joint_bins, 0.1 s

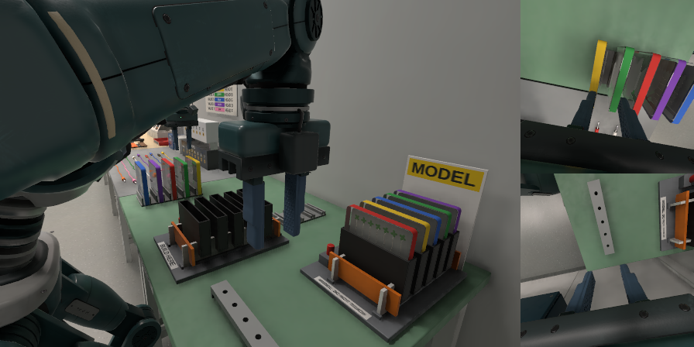R joints 93 105 -71 129 -77 108 -65, 253 -427 213, 0 -1 -100, 100 1 0, 40. L joints 114 72 -105 119 -80 93 -44, 379 311 178, 0 -1 -100, -100 1 0, 35. Torso joints 348. Base. Camera 91 -641 358, 53 80 -28, 84 -55 1

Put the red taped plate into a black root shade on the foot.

128 127 128 127 128 128 129 93 127 127 128 127 128 128 127 82 128 112 123 128
